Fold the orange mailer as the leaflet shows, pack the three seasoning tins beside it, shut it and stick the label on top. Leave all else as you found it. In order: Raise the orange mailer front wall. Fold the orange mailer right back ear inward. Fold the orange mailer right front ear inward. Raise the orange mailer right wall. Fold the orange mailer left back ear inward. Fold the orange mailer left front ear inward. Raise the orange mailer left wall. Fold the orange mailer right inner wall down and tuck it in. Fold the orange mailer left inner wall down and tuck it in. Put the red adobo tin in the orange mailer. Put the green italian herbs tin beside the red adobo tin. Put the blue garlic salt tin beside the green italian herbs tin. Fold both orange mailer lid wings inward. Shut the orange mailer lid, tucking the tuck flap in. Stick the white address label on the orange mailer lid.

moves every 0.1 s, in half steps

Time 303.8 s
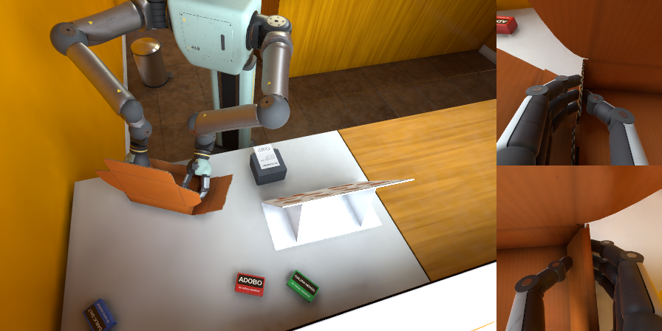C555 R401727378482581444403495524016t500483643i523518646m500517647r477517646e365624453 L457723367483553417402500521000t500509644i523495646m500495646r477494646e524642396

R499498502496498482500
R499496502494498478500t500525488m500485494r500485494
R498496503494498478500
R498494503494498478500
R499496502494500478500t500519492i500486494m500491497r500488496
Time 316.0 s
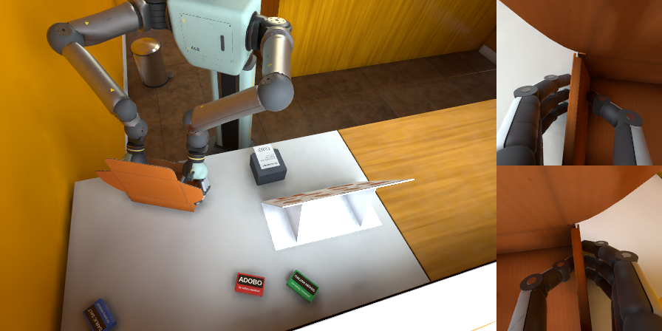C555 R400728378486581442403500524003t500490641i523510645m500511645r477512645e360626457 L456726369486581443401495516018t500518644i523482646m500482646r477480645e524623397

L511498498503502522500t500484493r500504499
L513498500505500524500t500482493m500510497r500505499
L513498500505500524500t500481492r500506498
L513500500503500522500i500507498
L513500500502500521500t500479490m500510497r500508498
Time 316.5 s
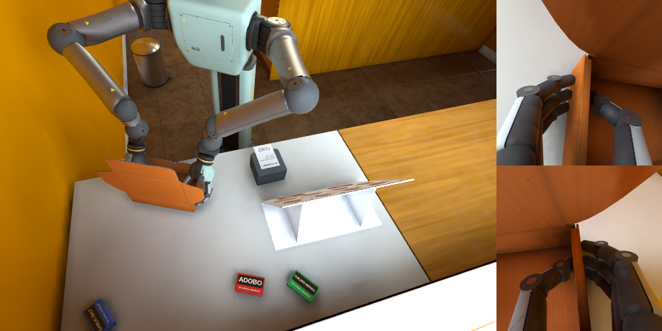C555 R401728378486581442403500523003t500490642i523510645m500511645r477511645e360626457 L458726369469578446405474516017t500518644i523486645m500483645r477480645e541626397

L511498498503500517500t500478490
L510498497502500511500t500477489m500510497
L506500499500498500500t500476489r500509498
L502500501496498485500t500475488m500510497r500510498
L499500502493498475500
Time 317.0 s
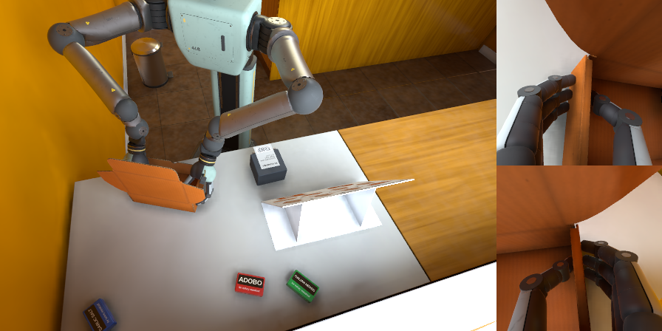C555 R401728378486581442403500523003t500489642i523510645m500511645r477511645e360626457 L458726369471579446404476517017t500518644i523486645m500483645r477480645e544626397

L497502500494498471500t500474487i500506498m500512496r500510497
L500502500495498469500
L502504501495500469500t500474486i500510496m500514494r500511496
L502506501495500469500
L503506502495500469500t500474487i500514495m500516494
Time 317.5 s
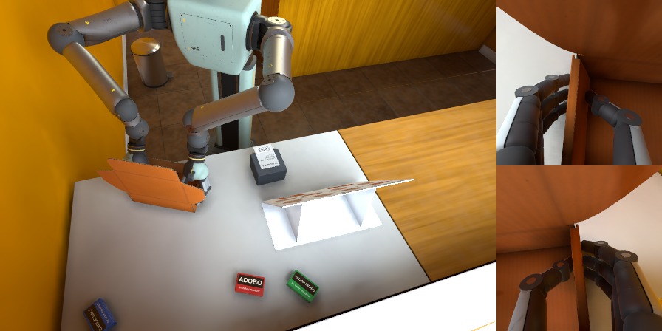C555 R401728378486581442403500523003t500489642i523510645m500511645r477511644e360626457 L457726369491581442401501517015t500515643i523482647m500482646r477481645e524624396

L505506504496500475500i500516494m500517493
L506506502t500475487i500518493m500518493r500511496
Ri500490496m500491497r500482490
Li500520492m500519492
hold
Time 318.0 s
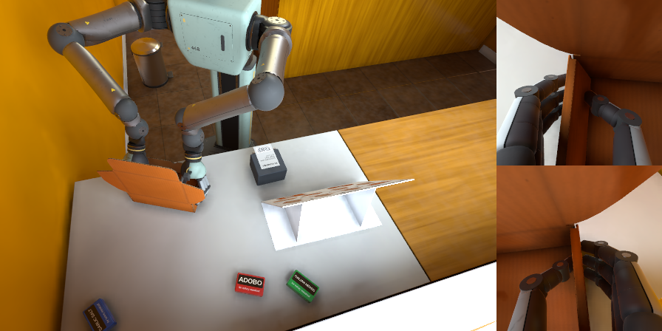C555 R401728378486581442403500523003t500489642i523510645m500511645r477511644e360626457 L457726369497580441402508516015t500515642i523481647m500482646r477482645e517624397

L506506502501500498500
L503502502501500506500
L503500502502502514500e535496496
L504498501505502521500
L506498502505502524500
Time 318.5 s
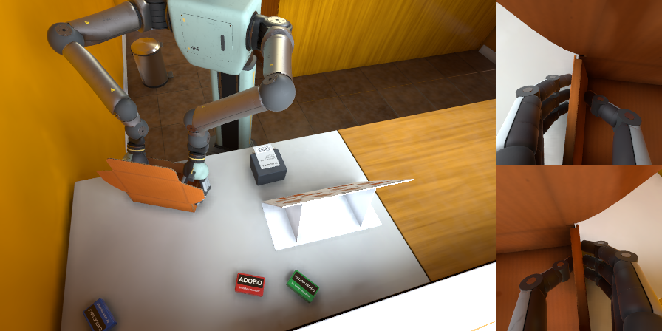C555 R401728378486581442403500523003t500489642i523510645m500511645r477511644e360626457 L457726369486581443401495516012t500514642i523484646m500483646r477482645e524623396

L506498502503502522500t500476488i500516494
L507498500503502522500
L504498501503502522500t500483492i500510496m500513495r500508498
L504500501503502522500t500487495i500507498r500507499
L507500500502500521500t500484492i500508497m500513495r500509498
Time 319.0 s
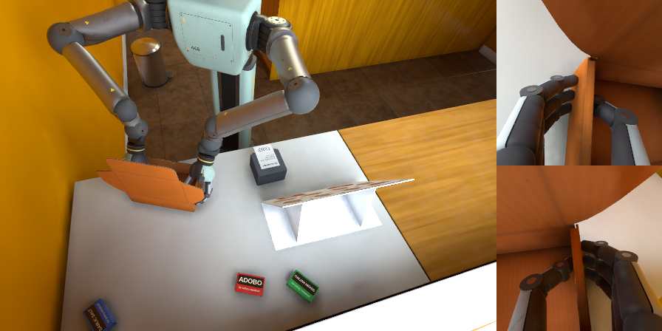C555 R400728378486581442403500523003t500489642i523510645m500511645r477511644e360626457 L458726369470578446405474516005t500510642i523491644m500488644r477484644e542626397

L507500500501500518500t500480490i500509497m500514495r500511497
L506500499502500514500t500477487
L504500501502500511500t500475486i500508497m500515494r500513496
L504500501501498508500i500507497
L504500501501498506500
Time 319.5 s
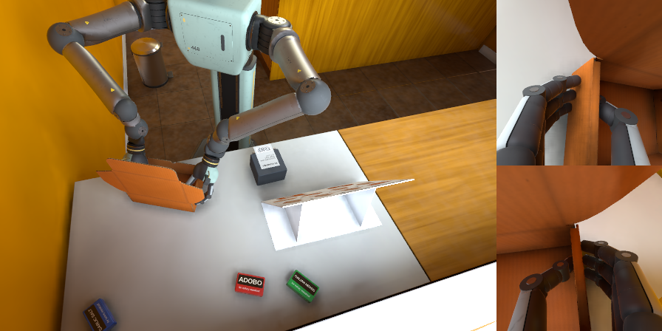C555 R400728378486581442403500523003t500489642i523510645m500511645r477511644e360626457 L459726369462576447408465516005t500512643i523493644m500489644r477484644e550628398

hold
hold
L502500501500498497500t500474485i500505498
L499500502498498493500
L499502502498498486500
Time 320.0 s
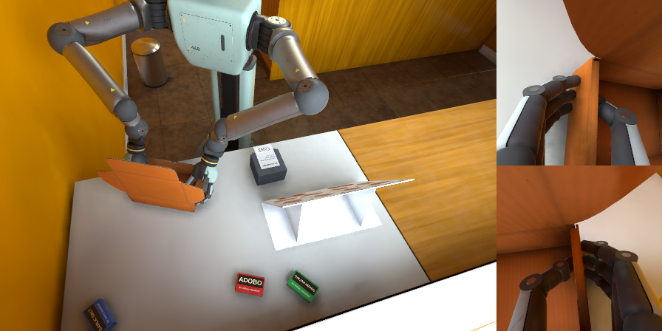C555 R400728378486581442403500523003t500489642i523510645m500511645r477511644e360626457 L459726369466577446406469516004t500511643i523493644m500489644r477485644e549628398

L496502502497500478500
L496504502496500472500
L496504502495498469500
L496506502495498469500i500509496
L498506503496498472500
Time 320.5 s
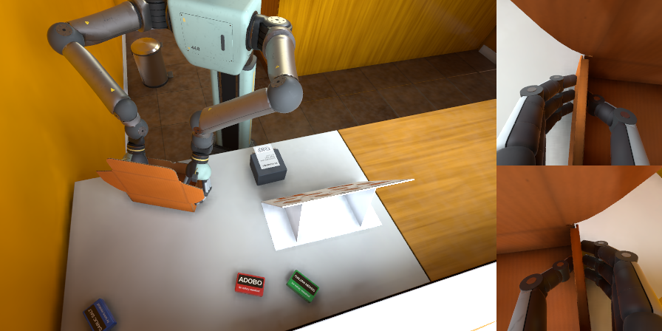C555 R400728378486581442403500523003t500489642i523510645m500511645r477511644e360626457 L458726369486580442402495517003t500509642i523489645m500488645r477487644e530625396

L498508503496498472500t500477487i500512495m500516493r500510496
L498508503497500473500
L500508503499500482500
Lt500479488i500516494m500517492r500508497
hold
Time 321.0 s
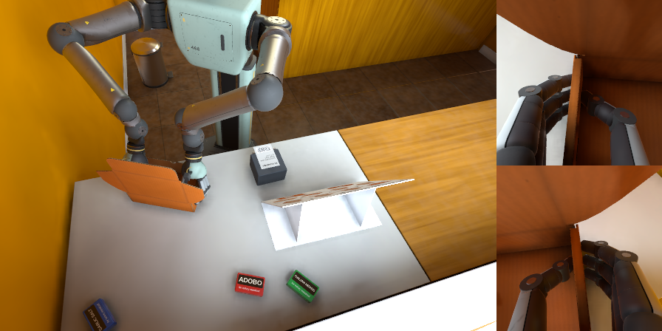C555 R400728378486581442403500523003t500489642i523510645m500511645r477511644e360626457 L458726369498580440402510516003t500508642i523487646m500488645r477488644e516625397

hold
R501500498 L504502498
R502498494501502498500 L507498490501504498500
R509498484501504498500 L512498477
R515500476502506501500 L517500467501506498500e524492498
R517500473502506501500 L519500464501506498500
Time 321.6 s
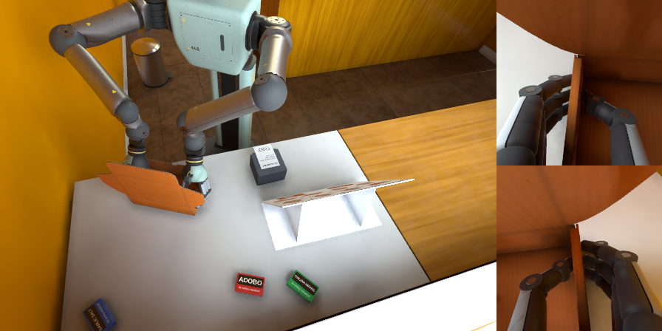C555 R402728375485581443403500526003t500489642i523510645m500511645r477511644e363627454 L459726364497580440402510518003t500509642i523487646m500488645r477488644e520623397

R517500473500506500500 L521500465501506498500
R513500480 L515500474
R506500489 L509500484
R501500496
R500500500
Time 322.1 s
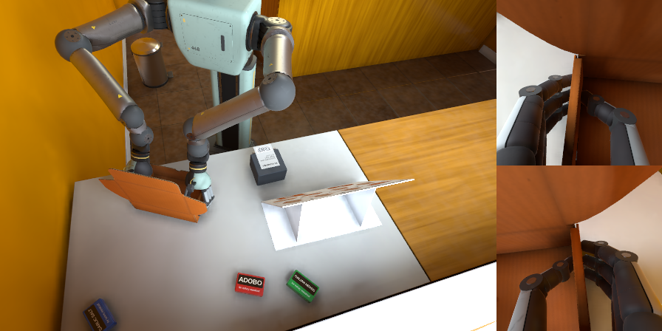C555 R405728370483581443404499528003t500489642i523510645m500511645r477511644e367628451 L462726358496581441403510520003t500509642i523487646m500488645r477488644e524623397

hold
hold
Rt500511495i500495498m500495498r500490495 Lt500489495i500509497m500509496r500504498
Rt500499500i500499500m500499500r500499500 Lt500499500i500501500m500501500r500501500
R500500500501502498500i500501500m500501500r500501500 Lt500501500i500499500m500499500r500499500
hold
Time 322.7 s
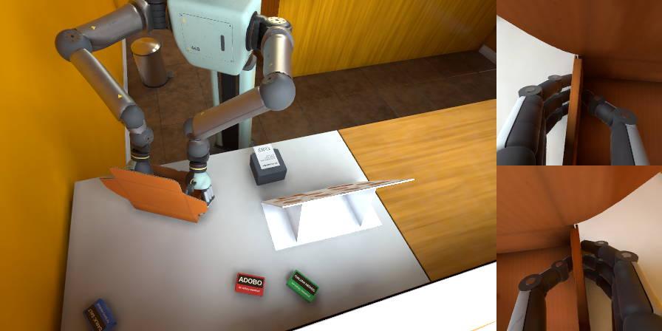C555 R405728370483581444404500528006t500487642i523511645m500511646r477512645e367628451 L462726358496581441403510520006t500510643i523486646m500487646r477487645e524623397

Rt500500499i500501500m500501500r500501500 L502500501500502500500t500500499i500499500m500499500r500499500
Rt500499500i500502500m500501500 Lt500500499i500499500m500499500r500498500
R500498503t500495500i500506500m500506500r500505500 L502498501t500505500i500495500m500495500r500495500
Rt500488502i500511501m500511501r500512501 Lt500513501i500492500m500491500r500490501
Rt500481502i500514501m500514500r500514501 Lt500520502i500489500m500488501r500486502
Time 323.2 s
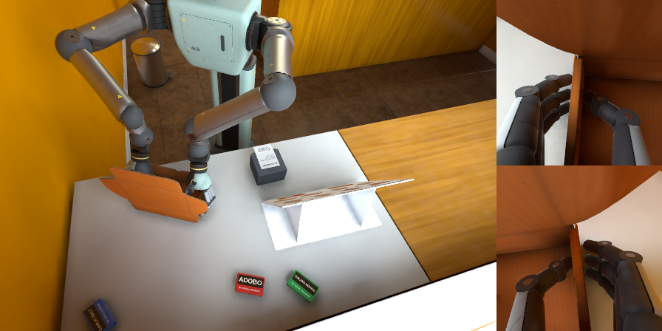C555 R405728370483581444404500529016t500483642i523516645m500517646r477518645e367628451 L462726358496581441403510521016t500516643i523481646m500482646r477482645e525623397

Rt500483502i500515501m500514500r500514501 Lt500519502i500488501m500487501r500485502
Rt500485502i500514501m500514501r500513501 Lt500515501i500487500m500487500r500485501
Rt500487501i500513501m500513501r500513501 Lt500512501i500488500m500487500r500486500
Rt500487500i500513500m500513500r500513500 Lt500512500i500488500m500487500r500487500
Rt500487500i500512500m500512500r500512500 Lt500512500i500488500m500488500r500488500
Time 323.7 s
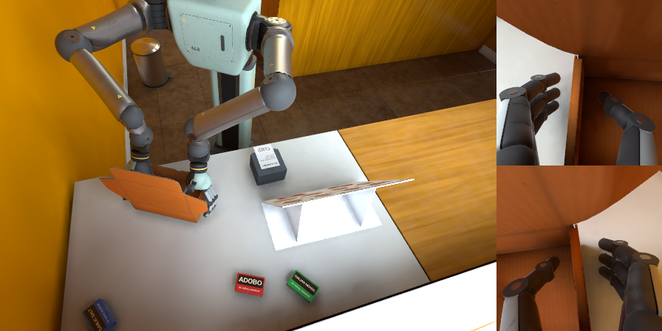C555 R405728370483581444404500529058t500461645i523537647m500537647r477538647e367628451 L462726358495581441403510521057t500538645i523464647m500463647r477461647e525623397

Rt500491500i500509500 Lt500513500i500488500m500488500r500488500
Rt500495500 Lt500513500i500488500m500488500r500488500
Lt500513500i500488500m500488500r500488500
Lt500513500i500488500m500488500r500488500
Lt500513500i500488500m500489500r500489500
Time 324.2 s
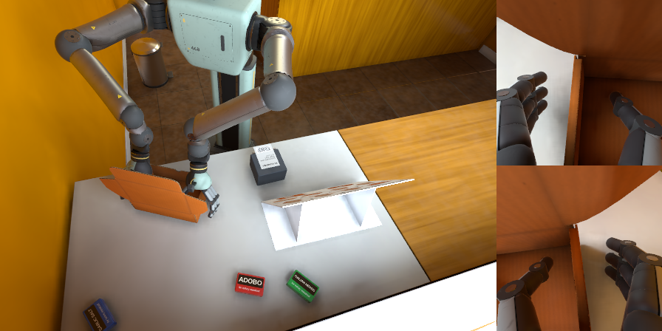C555 R405728370483581444404500529075t500453645i523546647m500545647r477546647e367628451 L462726358495581441403510521093t500555645i523445647m500445647r477442647e525623397

Lt500510500
Lr500497500
Lt500503500r500500499
Lr500501500
hold
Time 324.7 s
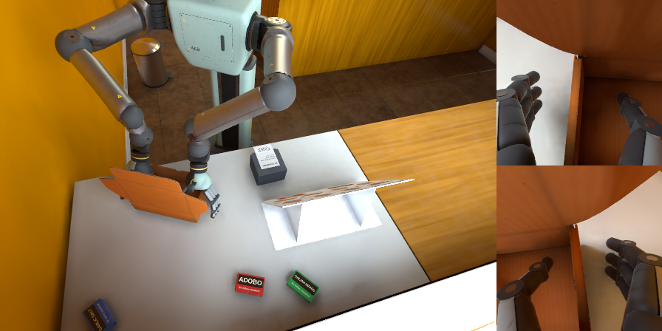C555 R405728370483581444404500529075t500453645i523546647m500546647r477546647e367628451 L462726358495581441403510521109t500565645i523437647m500438647r477437647e525623397

hold
R500496503 L502496501
R502480501500496500500 L503480500501502506500
R501452498500490500500 L504452498504502515500
R505430514503490500500 L508430509508502516500
R510418540510494497500 L512420534511502508500
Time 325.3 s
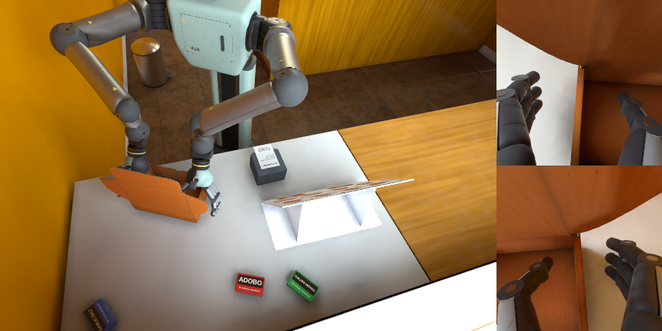C555 R405719371486582444403500524075t500453645i523546647m500546647r477546647e365622453 L463718358488582443403502522110t500565645i523437647m500438647r477437647e534617397

R513422557512506494500 L518424550514500501500
R508436560513520490500 L528436550512500497500
R504454558512532484500 L544454545511500498500e541466515
R502468554508544479500 L563472539508498499500
R503478550507550478500 L583484536508498499500
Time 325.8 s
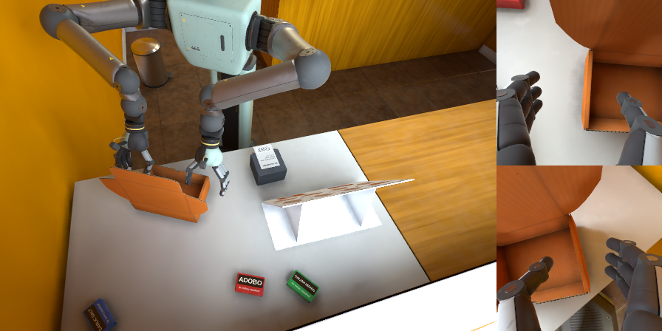C555 R407704386487588455411509544075t500453645i523546647m500546647r477546647e362612458 L473703370488587452403499523110t500565645i523437647m500438647r477437647e547607402

R503484550504552478500e502486504 L593490536508498499500
R502488548503552480500e505470506 L597490537507496498500
R500488547504550478500e501474508 L599490538506496499500
R498488546504550478500e500476510 L575492530506498499500
R498488546504550478500e496474515 L534496515
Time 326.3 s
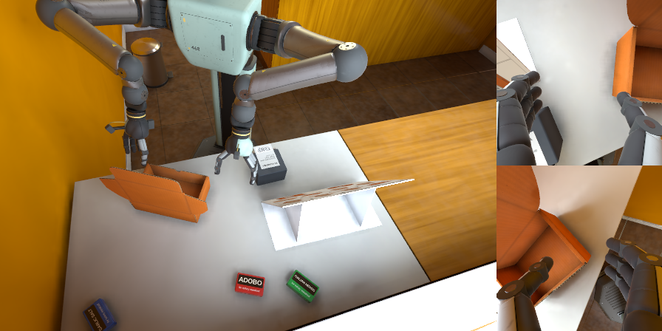C555 R408700398486592464444522580075t500453645i523546647m500546647r477546647e361606461 L497700380490590457402498520110t500565645i523437647m500438647r477437647e572608411

R497488545504550478500e493480517
R494488545504550478500e493476520
R496488546504550478500e491478523
R498486546503550480500e485488524
R500486547503550480500e479500525
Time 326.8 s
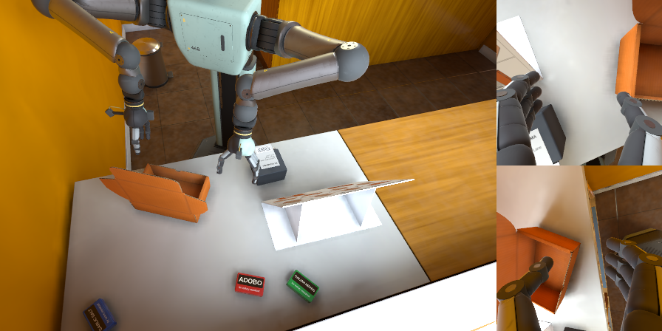C555 R407697411490596473492526596075t500453645i523546647m500546647r477546647e358600467 L498701380490590458402499520110t500565645i523437647m500438647r477437647e572608411

R498486546504550478500e476500529
R498488546504550478500e481486533
R497488548504550478500e480486537
R498490536503538482500e480496530
R499496519502518491500
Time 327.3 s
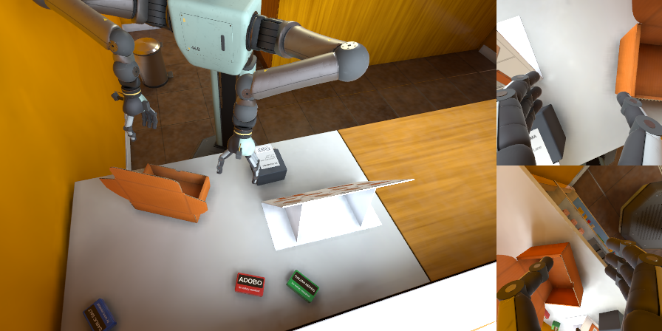C555 R407694422497598479539521590075t500453645i523546647m500546647r477546647e352598476 L498700380490590458402499520110t500565645i523437647m500438647r477437647e572608411

hold
hold
hold
hold
hold
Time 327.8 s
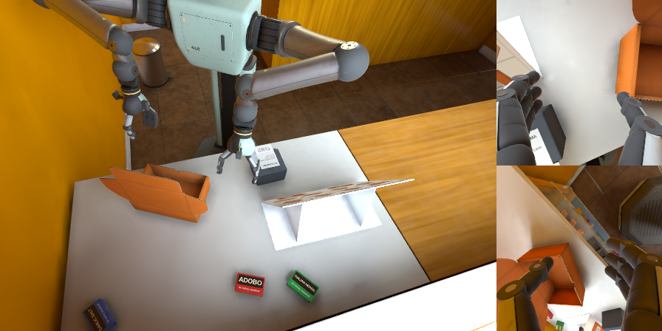C555 R407694422498598479540520589075t500453645i523546647m500546647r477546647e351598477 L498701380490590458402499520110t500565645i523437647m500438647r477437647e572608411

R496498505
L500498503
hold
hold
hold
B507500500
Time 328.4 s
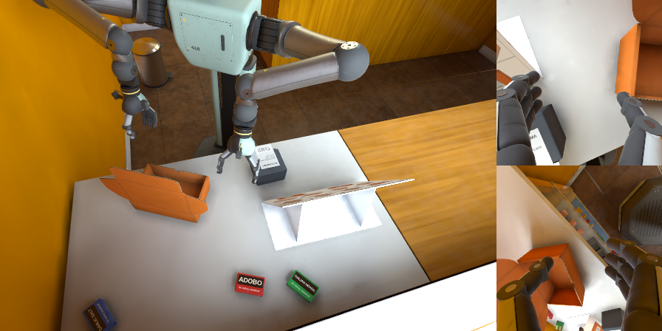C555 R406694423498598479540520589075t500453645i523546647m500546647r477546647e351599477 L498700380490590458402499520110t500565645i523437647m500438647r477437647e572608411

B520501500
B532501500
B536502500
L498502496 B532501500
B521501500
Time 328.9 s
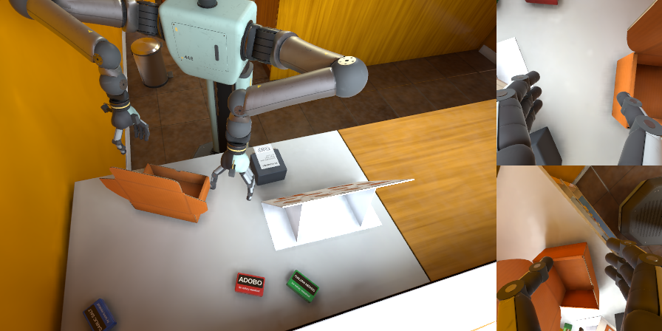C555 R401695406498598480540519590075t500453645i523546647m500546647r477546647e347599463 L492701363491590458402499520110t500565645i523437647m500438647r477437647e568608397

hold
hold
hold
hold
hold
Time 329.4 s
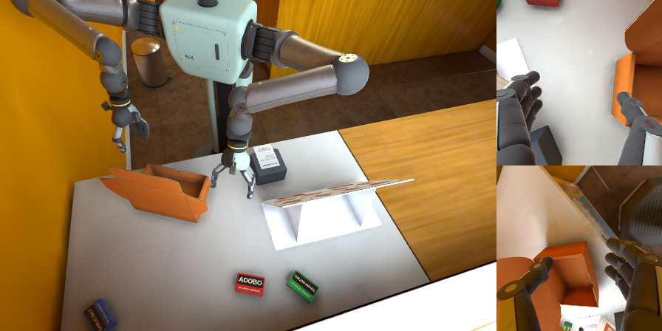C555 R402694407498598479540520589075t500453645i523546647m500546647r477546647e346598462 L493700365490590457402499520110t500565645i523437647m500438647r477437647e568608395

hold
hold
hold
hold
hold
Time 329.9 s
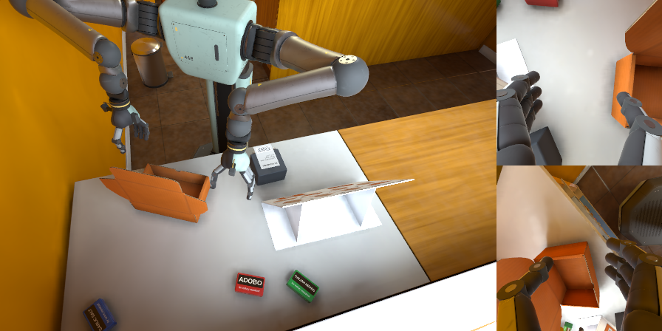C555 R402694407498598479540520589075t500453645i523546647m500546647r477546647e346599461 L493700364490590457402499520110t500565645i523437647m500438647r477437647e568608395

L505506456503512480500
L511512414504526461500
L512512397504528458500
L516512397503524462500
L519510400502516474500e445500480
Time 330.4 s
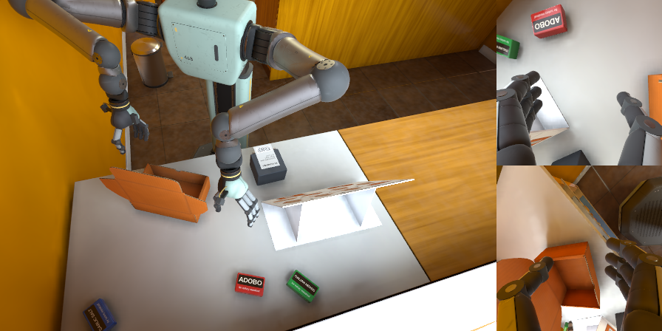C555 R401694407498598479540520589075t500453645i523546647m500546647r477546647e346599461 L497704340511591461412527540110t500565645i523437647m500438647r477437647e554607389

L524512401500506487500e464508485
L528512399499496502500
L527512400499488514500e507542490
L529514400499482524500e520554493
L534514401499478532500e515546494
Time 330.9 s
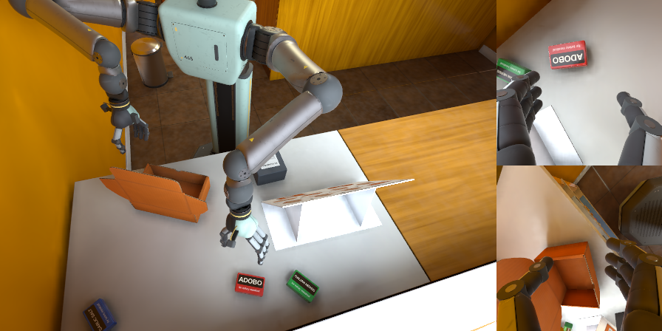C555 R402694407498598479540520589075t500453645i523546647m500546647r477546647e346598461 L503708312505593463407518532110t500565645i523437647m500438647r477437647e551614386

L534514401498476533500
L529510407497478530500
L517506443499486519500
L506500482
hold
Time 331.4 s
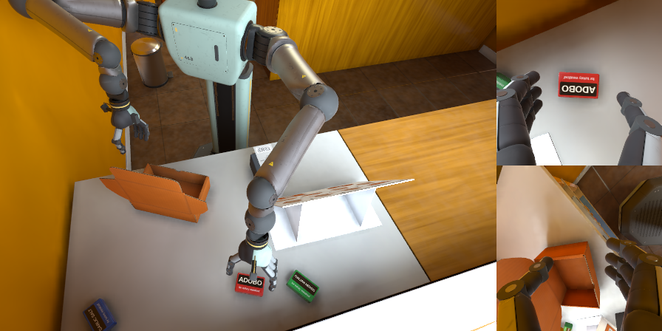C555 R402694407498598479540520589075t500453645i523546647m500546647r477546647e346598461 L508710296494592462402502520110t500565645i523437647m500438647r477437647e551621385

hold
L500496503499500502500
L499498502
L498518499507498500500t500496500i500502500m500503500r500502500
L498550493521498498500t500493500i500506500m500506500r500506500
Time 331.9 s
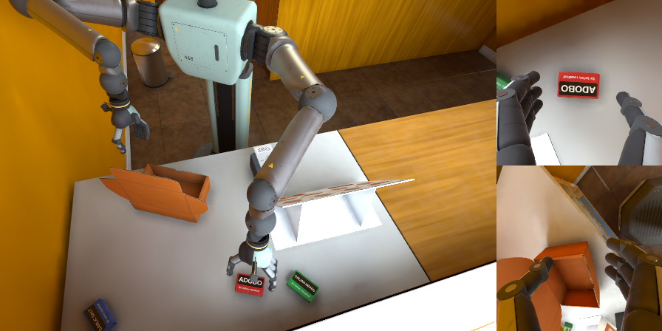C555 R402694407498598479540520589075t500453645i523546647m500546647r477546647e346598461 L509713296494594466402501519106t500563645i523438647m500439647r477438647e549622384

L496566492524498498500t500490500i500509500m500509500r500509500
L495560494517498497500t500490500i500510500m500511500r500511500
L500550497i500511500m500511500r500511500
L501544498t500494500i500504500m500504500r500509500
L502532501500500500500t500494500i500504500m500504500r500498500
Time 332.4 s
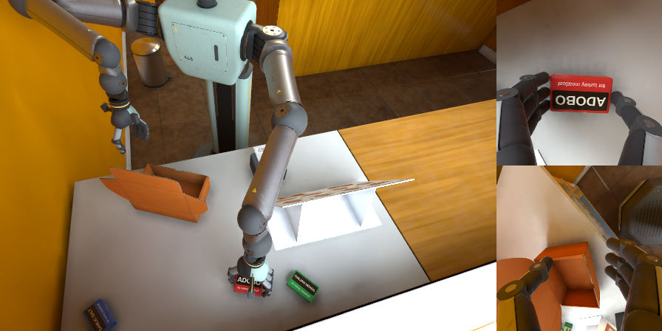C555 R402694407498598479540520589075t500453645i523546647m500546647r477546647e346598461 L508728294495597476402500519087t500555645i523450647m500450647r477451647e533633380

L500516503t500498501m500503500r500501500
Lt500484501i500511500m500510500r500509500
Lt500471498i500517499m500517499r500518499
Lt500465496i500519499m500519499r500518499
Lt500463494i500522498m500522498r500521498
Li500523498
L501480506496500499500
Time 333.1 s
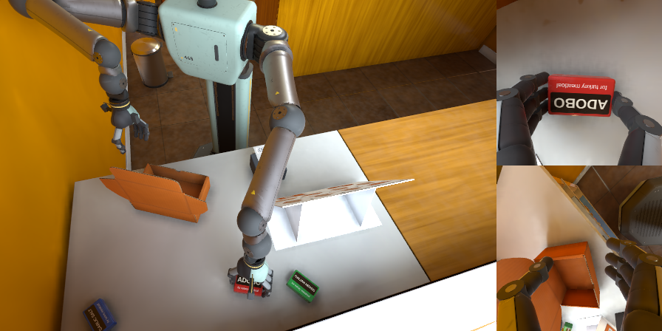C555 R402694407498598479540520589075t500453645i523546647m500546647r477546647e346598461 L508730294495597476402500518083t500553645i523452647m500452646r477452647e531635380

L502444511487500500500t500464495i500522498
L502420521484502498500t500466496i500521498m500521498r500519498
L499422534488508493500t500468496i500520498m500520498
L492438554495516484500t500469497m500520499r500518499
L487456575503524472500t500469497i500519499m500519499r500517499
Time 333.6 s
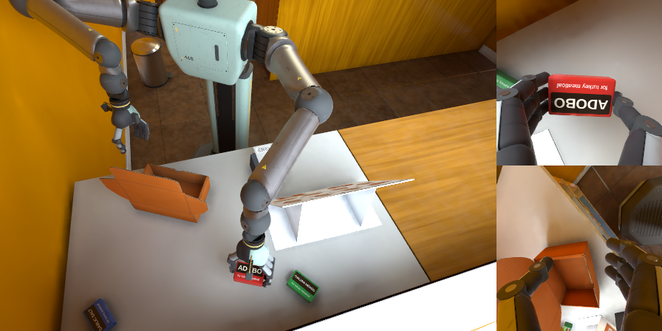C555 R402694407498598479540520589075t500453645i523546647m500546647r477546647e346598461 L508713301499594467403508524084t500554645i523452647m500452646r477453647e548621384

L482472589508526469500t500470498i500518499m500517499r500516499
L477478598510520473500t500471498i500517499
L477478602509506484500t500472498r500515499
L475476604508492496500t500473498i500516499m500516499
L475474601507478508500
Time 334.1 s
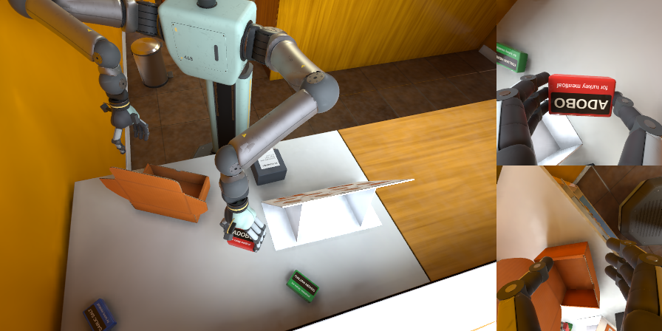C555 R401694407498598479540520589075t500453645i523546647m500546647r477546647e346598461 L502707327513595472409523536084t500554645i523452647m500452646r477453647e550613386

L473472600505468516500r500514499e520476513
L471470600505462521500e521464518
L471470600503462522500t500474498e522460521
L471472600503460522500m500515499e526472519
L471472600502460524500e530486517
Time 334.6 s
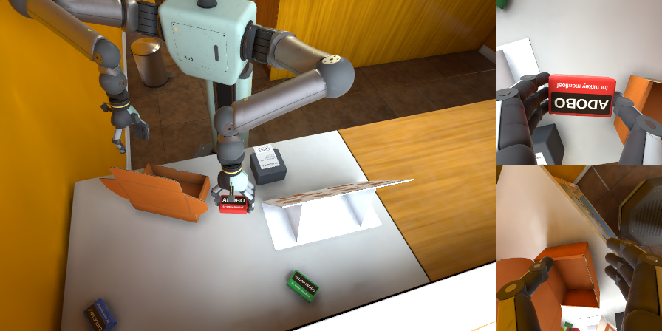C555 R402694407498598479540520589075t500453645i523546647m500546647r477546647e346598461 L494699353504597477400505505084t500554645i523452647m500453646r477453647e557605391

L466476597503456522500e514488511
L459478589503452520500e492470507
L451484576503448517500e462468497
L446492557503446510500e435472487
L440500538505446504500e406464485
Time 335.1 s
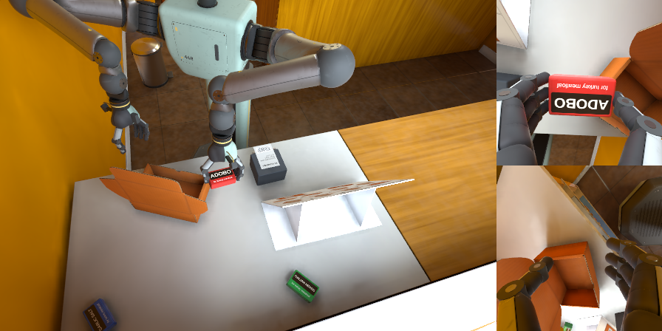C555 R402694407498598479540520589075t500453645i523546647m500546647r477546647e346598461 L483695374498597478409489460084t500554645i523452647m500453646r477453647e552598392

L437504521503444500500e394470486
L437508511504444495500t500475499i500515499r500513499e389486485
L439514505505446494500e383488493
L438514496505446494500e386494500
L436514495505444494500e390510501
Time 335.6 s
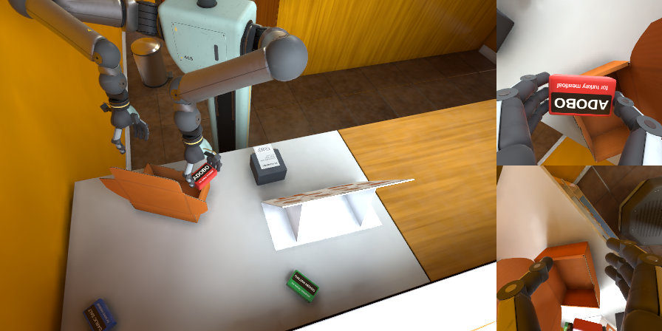C555 R401694407498598479540520589075t500453645i523546647m500546647r477546647e346598461 L466698376513598484440495420084t500554645i523452647m500453646r477453646e522592390

L438514496504444491500e391510509
L440514493504446491500e396516513
L454512496502460494500
L478506499501480498500
hold
